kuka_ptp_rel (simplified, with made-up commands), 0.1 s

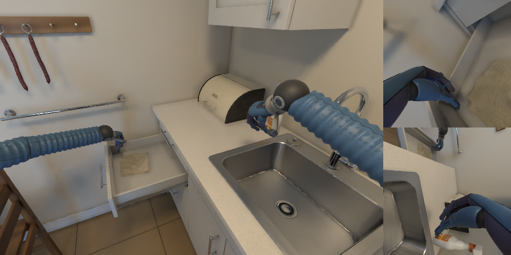R joints 110 43 -85 90 81 -59 -22, 909 -205 1087, 47 -24 -85, 45 89 0, 18, tips 15 25 144, 23 58 142, 6 58 142, -11 58 138. L joints 97 51 -108 66 53 -43 58, 975 609 731, 12 15 -98, -92 -35 -16, 23, tips 15 -22 144, 23 -60 142, 6 -60 142, -11 -61 137. Torso joints 245. Camera 241 -167 1457, 80 31 -51, 36 -93 0

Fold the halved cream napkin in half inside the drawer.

R: GRIP(17.5)
L: PTP_REL {A1 -0.45, A2 0.35, A3 0.94, A4 -1.25, A5 6.80, A6 2.27, A7 -8.12}
L: GRIP(14.1)
L: SET_thumb({thumb_x 0.0, thumb_y -2.2, thumb_z 0.0})
L: SET_index({index_x 0.0, index_y 1.1, index_z 0.0})
L: SET_middle({middle_x 0.0, middle_y 1.6, middle_z 0.0})
L: SET_ring({ring_x 0.0, ring_y 1.9, ring_z 0.0})
